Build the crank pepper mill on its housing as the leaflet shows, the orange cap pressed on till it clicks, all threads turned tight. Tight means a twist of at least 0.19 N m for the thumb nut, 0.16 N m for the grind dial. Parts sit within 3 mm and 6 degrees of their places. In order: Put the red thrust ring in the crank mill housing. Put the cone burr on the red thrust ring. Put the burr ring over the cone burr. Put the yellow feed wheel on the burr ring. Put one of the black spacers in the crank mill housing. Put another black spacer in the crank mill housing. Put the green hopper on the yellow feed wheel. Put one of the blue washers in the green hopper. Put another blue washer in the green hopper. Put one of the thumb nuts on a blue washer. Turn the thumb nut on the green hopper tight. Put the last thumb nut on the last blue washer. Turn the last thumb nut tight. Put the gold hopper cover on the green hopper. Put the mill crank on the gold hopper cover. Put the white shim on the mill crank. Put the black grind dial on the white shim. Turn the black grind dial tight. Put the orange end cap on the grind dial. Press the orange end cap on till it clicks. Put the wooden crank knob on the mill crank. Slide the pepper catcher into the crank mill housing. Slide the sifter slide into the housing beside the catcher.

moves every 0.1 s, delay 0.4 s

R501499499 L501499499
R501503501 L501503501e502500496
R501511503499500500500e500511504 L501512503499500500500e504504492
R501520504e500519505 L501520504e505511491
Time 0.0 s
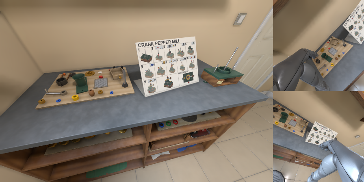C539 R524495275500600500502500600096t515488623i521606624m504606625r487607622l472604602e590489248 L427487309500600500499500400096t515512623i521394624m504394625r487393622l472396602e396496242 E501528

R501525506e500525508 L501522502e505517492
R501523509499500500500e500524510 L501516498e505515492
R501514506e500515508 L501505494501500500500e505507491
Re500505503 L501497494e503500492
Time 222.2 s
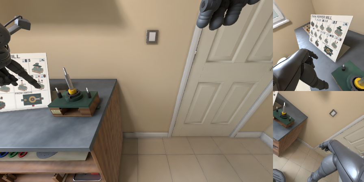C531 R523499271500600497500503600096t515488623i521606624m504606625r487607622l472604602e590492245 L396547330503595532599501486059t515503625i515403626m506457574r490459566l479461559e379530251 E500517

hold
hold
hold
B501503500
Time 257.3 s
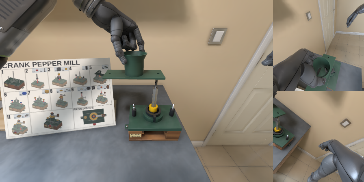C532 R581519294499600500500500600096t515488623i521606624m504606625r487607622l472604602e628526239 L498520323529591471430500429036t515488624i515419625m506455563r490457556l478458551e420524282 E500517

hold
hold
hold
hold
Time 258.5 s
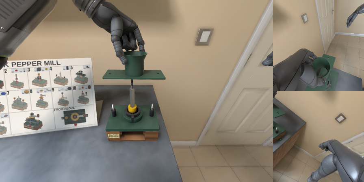C532 R582519294500600500500500600096t515488623i521606624m504606625r487607622l472604602e626526239 L499520323529591471430500429036t515488624i515419625m506455563r490457556l478458551e418524282 E500517

L498530499
L499534499
L499535499e485521500
L499533499e487517499
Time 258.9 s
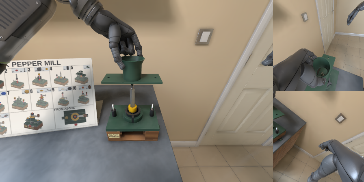C532 R582519294500600500500500600096t515488623i521606624m504606625r487607622l472604602e626526239 L497524322529591471430500429036t515488624i515419625m506455563r490457556l478458551e415528283 E500517

L498527499
L498519499
L499510498
hold
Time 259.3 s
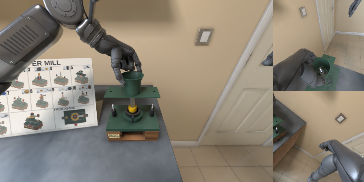C532 R582519294500600500500500600096t515488623i521606624m504606625r487607622l472604602e627526239 L497538322530591471430500429036t515488624i515419625m506455563r490457556l478458551e409536284 E500517

hold
hold
hold
hold
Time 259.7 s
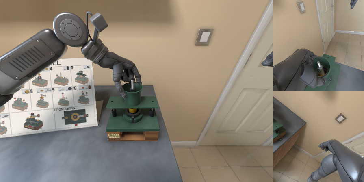C532 R582519294500600500500500600096t515488623i521606624m504606625r487607622l472604602e627526239 L497547323530591471430500429036t515488624i515419625m506455563r490457556l478458551e406541283 E500517

L499499500
L498501500
L498503500t503479497
L498502499
L499502499
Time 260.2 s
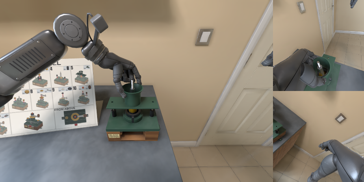C532 R582519294500600500500500600096t515488623i521606624m504606625r487607622l472604602e627526239 L497547322530591471430500429036t515488624i515419625m506455563r490457556l478458551e406541283 E500517

L499502499
L499503499
L499503499
L499504498
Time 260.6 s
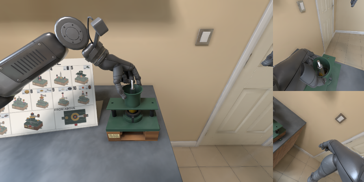C532 R582519294500600500500500600096t515488623i521606624m504606625r487607622l472604602e627526239 L497549323530591471430500429036t516488624i515419625m506455563r490457556l478458551e406542283 E500517

L499504498
L499504499
L499503499
L499504499
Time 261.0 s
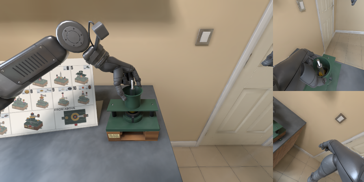C532 R582519294500600500500500600096t515488623i521606624m504606625r487607622l472604602e627526239 L497551323530591471430500429036t516488624i515419625m506455563r490457556l478458551e405543284 E500517

L499504499
L499504499
L499503499
hold
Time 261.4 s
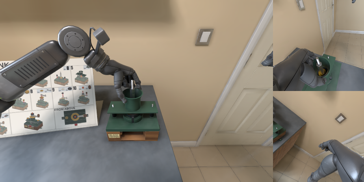C532 R582519294500600500500500600096t515488623i521606624m504606625r487607622l472604602e627526239 L497553323530591471430500429036t516488624i515419625m506455563r490457556l478458551e405544283 E500517

L498499499
hold
hold
L499498499
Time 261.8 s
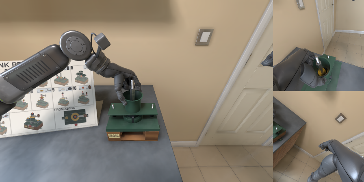C532 R582519294500600500500500600096t515488623i521606624m504606625r487607622l472604602e627526239 L497556323530591471430500429036t516488624i515419625m506455563r490457556l478458551e404546284 E500517

L499499499t501490499i501510499
Lt501500500i500501500
Lt500501500i500499500
Lt500501500i500498500
L499498499t500501500i500498500
Lt500502500i500498500
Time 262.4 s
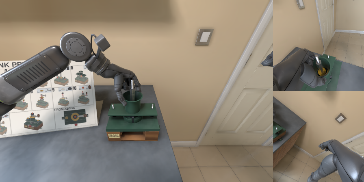C532 R582519294500600500500500600096t515488623i521606624m504606625r487607622l472604602e627526239 L497556323530591471430500429036t516488624i515419625m506455563r490457556l478458551e404546283 E500517

Lt500508500i500491500m500501504r500500503l501502502
Lt500515500i500487500m500501506r500501503l500501502
Lt500512500m500500506r500502507l500501504
Lt500505500i500495500m500500506r500501504l500501503
Lm500500505l501502504
Lm500501504r500500502l501502503
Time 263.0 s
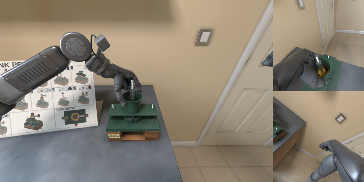C531 R582519294500600500500500600096t515488623i521606624m504606625r487607622l472604602e627526239 L497556323530591471430500429047t516495624i515411625m506456565r490458557l478459552e404546284 E500517

L499495499m500500503l501501504
L499487499r500500502l501500502
L499480499m500500501r500500502l500500502
L499475498r500500502
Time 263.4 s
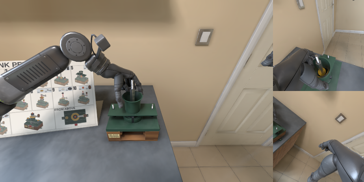C531 R582519294500600500500500600096t515488623i521606624m504606625r487607622l472604602e627526239 L497556323530591471430500429059t515504624i515403625m506456572r490459562l478460555e404546284 E500517

L499479498l500500501
hold
L499497499
hold
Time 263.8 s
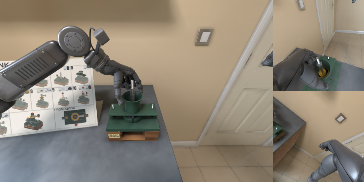C531 R582519294500600500500500600096t515488623i521606624m504606625r487607622l472604602e627526239 L497552323530591471430500429059t515503624i515403625m506456574r490459564l479461559e405544284 E500517

hold
hold
Lt500501500i500499500
Lt500504500i500496500
Lt500507499i500493499
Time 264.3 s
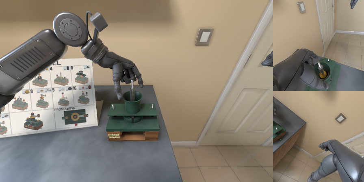C531 R582519294500600500500500600096t515488623i521606624m504606625r487607622l472604602e627526239 L497547323530591471430500429059t515504624i515403625m506456574r490459566l478461560e406542284 E500517

Lt500507499i500493499
Lt500505499
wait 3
L493489498500497500500t500498501i500503501e496491495
L484481496500494500500t500492501i500508501
L467482493501489500500t500488501i500512501
L453492490501484500500t500486501i500511498
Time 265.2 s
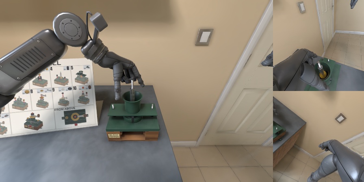C531 R582519294500600500500500600096t515488623i521606624m504606625r487607622l472604602e627526239 L497547323530591471430500429071t515512623i515397624m506456574r490459566l478461560e406542284 E500517

L444498490500480500500i500510492
L443499489500480501500i500511485
L443499488500480501500t500500497i501511484e463502464
L444499488500480501500t500496493i501510489e466502461
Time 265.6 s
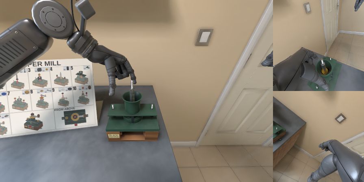C531 R582519294500600500500500600096t515488623i521606624m504606625r487607622l472604602e626527239 L488542321532591475438500422058t515504624i515407626m506456574r490459566l478461560e402539280 E500517

L444499488500480501500t500490486i501510496
L444498488500480501500t500489484i500503500
L444499488500480501500t500490487i500504500
L444499489500480501500t501491494i500502500
